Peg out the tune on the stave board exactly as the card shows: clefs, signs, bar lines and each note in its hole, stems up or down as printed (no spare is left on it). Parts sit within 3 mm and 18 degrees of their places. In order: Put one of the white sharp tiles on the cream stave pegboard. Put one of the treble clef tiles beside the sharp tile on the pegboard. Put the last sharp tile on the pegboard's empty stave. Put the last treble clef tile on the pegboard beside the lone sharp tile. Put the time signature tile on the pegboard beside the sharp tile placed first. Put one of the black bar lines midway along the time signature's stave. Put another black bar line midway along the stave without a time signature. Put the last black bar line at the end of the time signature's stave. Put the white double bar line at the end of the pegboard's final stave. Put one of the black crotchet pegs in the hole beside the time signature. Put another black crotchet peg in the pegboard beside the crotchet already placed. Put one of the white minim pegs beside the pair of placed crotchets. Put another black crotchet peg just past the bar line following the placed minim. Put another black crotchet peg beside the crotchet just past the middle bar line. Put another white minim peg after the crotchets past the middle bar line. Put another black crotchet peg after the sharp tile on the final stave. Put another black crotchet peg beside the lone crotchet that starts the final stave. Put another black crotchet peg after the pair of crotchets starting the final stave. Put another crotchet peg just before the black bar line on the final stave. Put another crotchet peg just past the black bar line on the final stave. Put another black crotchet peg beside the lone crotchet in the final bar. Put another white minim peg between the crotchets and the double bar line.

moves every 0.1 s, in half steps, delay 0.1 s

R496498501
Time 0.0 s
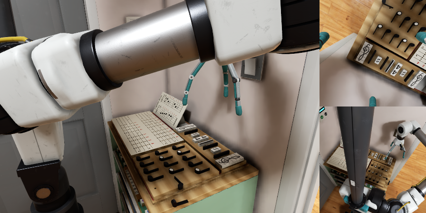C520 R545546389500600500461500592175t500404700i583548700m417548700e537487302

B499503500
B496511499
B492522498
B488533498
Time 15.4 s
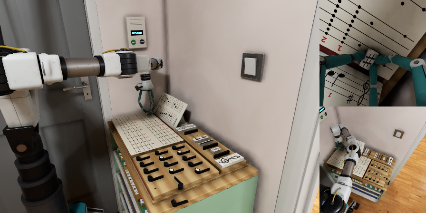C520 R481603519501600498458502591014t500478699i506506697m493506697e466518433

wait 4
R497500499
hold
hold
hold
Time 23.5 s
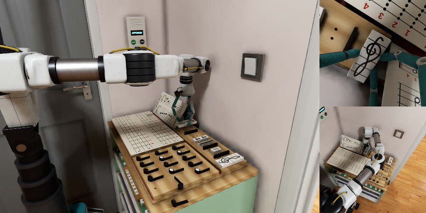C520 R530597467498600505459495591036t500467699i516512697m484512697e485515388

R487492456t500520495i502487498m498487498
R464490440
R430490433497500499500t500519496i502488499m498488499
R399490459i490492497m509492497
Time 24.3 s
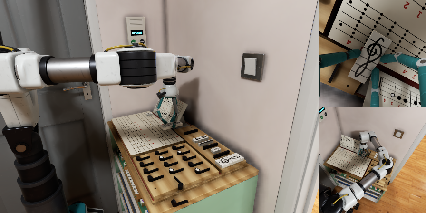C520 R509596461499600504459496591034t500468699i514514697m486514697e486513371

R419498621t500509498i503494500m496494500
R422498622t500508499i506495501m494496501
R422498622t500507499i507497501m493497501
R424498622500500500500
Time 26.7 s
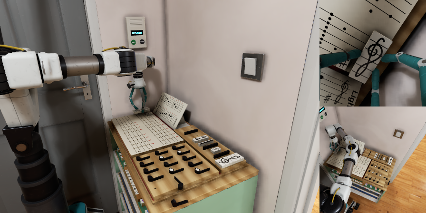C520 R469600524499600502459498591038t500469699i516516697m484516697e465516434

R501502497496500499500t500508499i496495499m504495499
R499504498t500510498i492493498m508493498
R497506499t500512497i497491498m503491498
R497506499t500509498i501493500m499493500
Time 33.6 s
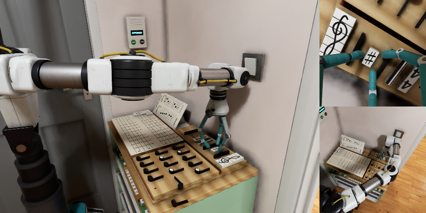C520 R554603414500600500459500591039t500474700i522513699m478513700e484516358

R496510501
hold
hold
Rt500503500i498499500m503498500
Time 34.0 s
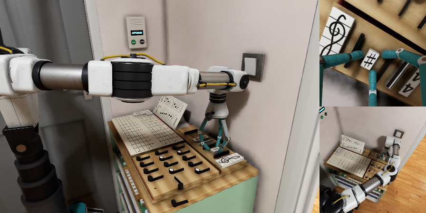C520 R554605414500600500459500591039t500474700i522513699m478513700e484518359

Rt500505500i496498500m505497500
Rt500505500
Rt500505500i496498500m505497500
Rt500501500i496498500m504498500
Ri496498500
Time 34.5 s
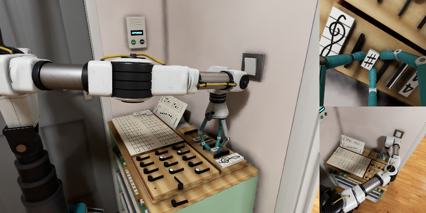C520 R554605414500600500459500591030t500478700i518511699m482510700e484518359

Rt500505499i496497499m505496498
Rt500513496i490493496m512492495
Rt500519494i483489493m518488492
Rt500519494i484489493
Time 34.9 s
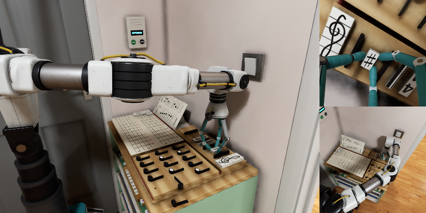C520 R554605414500600500459500591023t500479700i514509699m487509699e484518359

Rt500519494i490489495m510488495
R496490501t500517495i496489497m505487497
R496484501t500517494i497488497m504486496
R496472501i498487497m503486496
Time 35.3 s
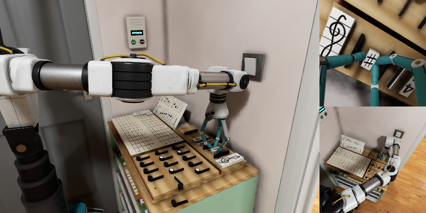C520 R554605414500600500459500591015t500480699i506508696m494508697e484518359

R496464501
R498462501i498488497m502486497
R498466501
R496476501t500519494i499488498m500486498
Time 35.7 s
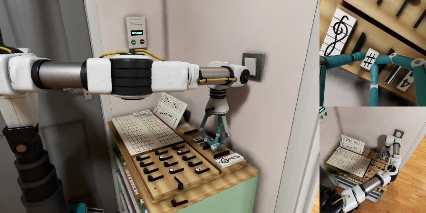C520 R554600414500600500459500591014t500479699i507507696m494507696e484516358

hold
Ri500488498m500485498
hold
Ri490492495m511491494
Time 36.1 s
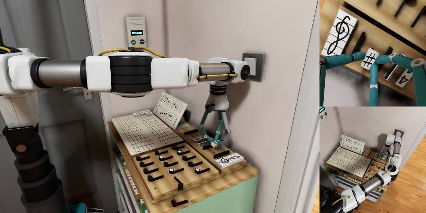C520 R554597414500600500459500591015t500478699i507507697m493507697e484514358

hold
R497496503
R492496507t500517495i493489496m507488496
R481494517
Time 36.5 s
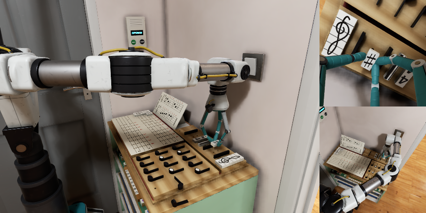C520 R554597414500600500459500591014t500480699i505508696m496508696e484514358

R461492533497498499500
R438490553
R416488576
R402490589i493488496m506487496e501488510
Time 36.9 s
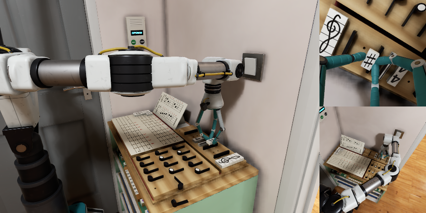C520 R549597419500600499459501591014t500480699i505508696m496508696e484513357

R394492596
R389494600500500500500
R387496601
R387498601
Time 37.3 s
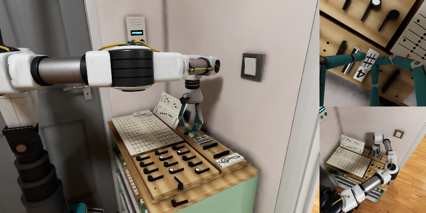C520 R532596434501600499459502591013t500479699i505508696m495508696e485511360

R389498600500500500500i493491496m509490495
R389498600
R389498600
R389498600498500501500
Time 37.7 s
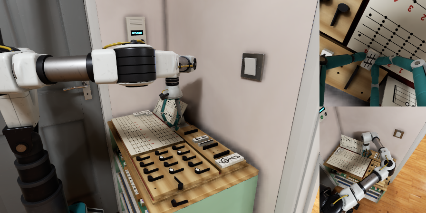C520 R513596451502600499459502591013t500480699i505508696m496508696e486511368

R389498600e499496583
R387498603
R389498600
R389498600499500498500
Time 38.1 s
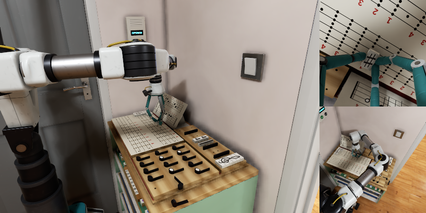C520 R494596468502600498459503591014t500480699i505508696m496508696e486510383

R389498600
R389500600
R389500600
R392500597
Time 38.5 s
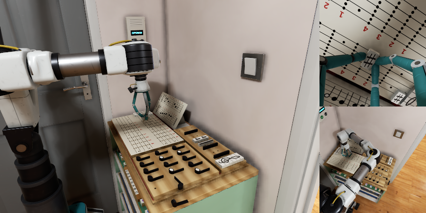C520 R476596485502600497459504591014t500480699i505508696m496508696e482510400

R397502593
R411506580500500500500
R430510560
R454514539
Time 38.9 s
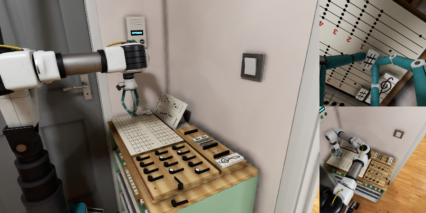C520 R458597501502600497459504591014t500480699i505508696m496508696e476511418

R474514522
R490514508i492490495m508488495
R495510504
R498506501
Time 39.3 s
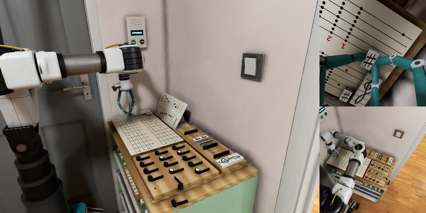C520 R453599506502600497459504591014t500480699i505508696m496508696e473513423

R498502501
hold
hold
R499500498497502499500
R499502498496504499500
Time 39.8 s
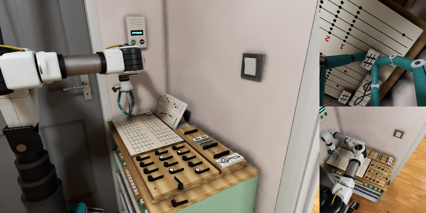C520 R453600506502600497459504591013t500480699i505508696m496508696e473514423

R499506498
R498508501
R498510501497500499500
R498512501
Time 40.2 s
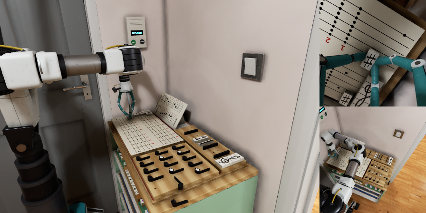C520 R453601506502600495461505592013t500480699i505508696m496508696e472514424

R498514501
R498514501
R498510501
hold
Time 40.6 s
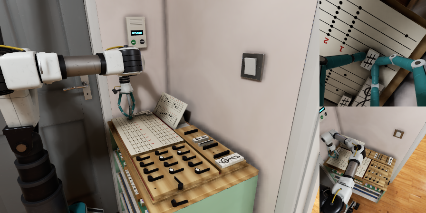C520 R453604506503600494460506592013t500480699i505508696m496508696e472515425

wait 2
Rt500513496i494493497m506491497
Rt500504499i498498499m502497499
Rt500499500i501500500m499500500
Rt500499500i501500500m499501500
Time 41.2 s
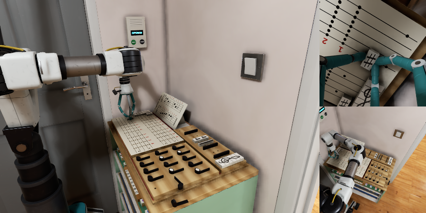C520 R453604506503600494460506592014t500479699i505508696m496508696e472516425

Rt500498500i502500500m498501500
Rt500498500i502501500m498501500
Rt500495500i508503501m492502501
Ri512503502m488503502
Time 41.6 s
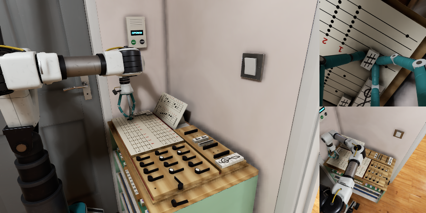C520 R453604506503600494460506592019t500477699i507510696m494510697e472516425

Rt500498500i511502502m488502502
Rt500502500i507501502m492501502
Ri504500501m493501501
R498496501i503500501m494501501
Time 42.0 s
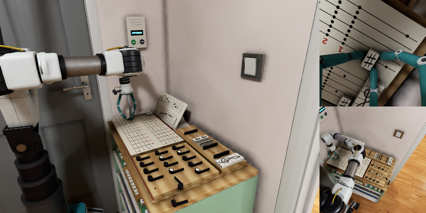C520 R453604506503600494460506592034t500473699i519512698m483512698e472516425

R498492501i503500501m494501501
R498484501i502501501
R498476501m500500501
R499472498
